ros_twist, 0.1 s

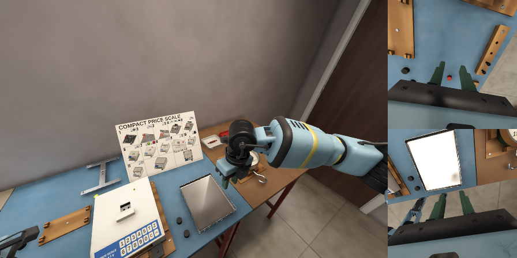R 408 -116 185, 0 0 -100, 51 -86 0, 33. L 171 466 80, -1 0 -100, -86 -51 1, 36. Base. Camera 117 3 601, 84 3 -55, 3 -100 0

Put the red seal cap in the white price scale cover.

right_twist: {linear: {x: 0.000, y: 0.000, z: 0.000}, angular: {x: 0.00, y: 0.00, z: 0.00}}
right_gripper: {position: 0.033}
left_twist: {linear: {x: -0.121, y: 0.169, z: -0.048}, angular: {x: 0.00, y: 0.00, z: 0.00}}
left_gripper: {position: 0.036}
cmd_vel: {linear: {x: 0.000, y: 0.000}, angular: {z: 0.00}}
